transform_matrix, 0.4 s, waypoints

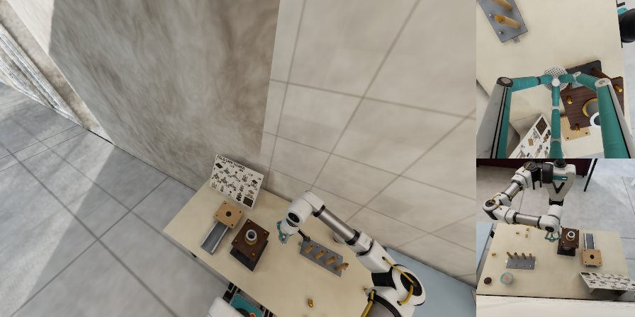R 427 -25 268, 0 0 -100, -62 78 0, 10, tips 0 -12 198, 10 6 199, -9 6 198. Base. Camera 59 33 1150, 60 35 -71, 50 -87 0
matrix: -0.784 -0.621 0.000 0.427 -0.621 0.784 -0.004 -0.025 0.003 -0.003 -1.000 0.268; gripper: 0.010; thumb: 0.000 -0.012 0.198; index: 0.010 0.006 0.199; middle: -0.009 0.006 0.198
base: 0.000 0.000 0.000

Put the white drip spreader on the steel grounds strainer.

matrix: -0.764 -0.646 -0.002 0.384 -0.646 0.764 -0.003 0.081 0.003 -0.001 -1.000 0.283; gripper: 0.000; thumb: 0.000 -0.002 0.195; index: -0.003 -0.001 0.193; middle: 0.003 -0.002 0.193
